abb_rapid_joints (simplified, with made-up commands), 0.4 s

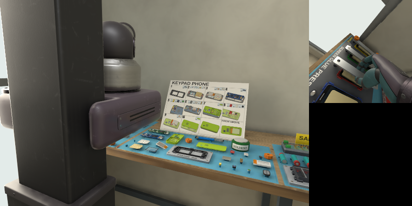R joints -30 77 41 62 -23 24 -39, 420 568 863, 0 0 -100, -2 100 0, 19, tips 15 29 124, 24 62 125, 6 62 125, -10 43 56, -22 42 51. Torso joints 766. Base. Camera -334 -307 1130, 89 43 -17, 44 -90 2
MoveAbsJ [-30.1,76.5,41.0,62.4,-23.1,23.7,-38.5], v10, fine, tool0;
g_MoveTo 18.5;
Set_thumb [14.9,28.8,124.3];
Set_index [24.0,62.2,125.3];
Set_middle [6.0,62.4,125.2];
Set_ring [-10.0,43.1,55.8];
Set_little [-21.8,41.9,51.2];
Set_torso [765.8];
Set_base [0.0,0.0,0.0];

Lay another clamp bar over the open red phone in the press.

MoveAbsJ [-30.5,77.6,40.4,62.0,-23.2,22.6,-38.3], v30, fine, tool0;
g_MoveTo 3.9;
Set_thumb [17.2,50.6,116.8];
Set_index [22.2,51.4,121.6];
Set_middle [5.5,52.6,121.2];
Set_ring [-10.3,42.5,56.1];
Set_little [-21.4,41.9,51.2];
Set_base [0.0,-0.1,0.0];
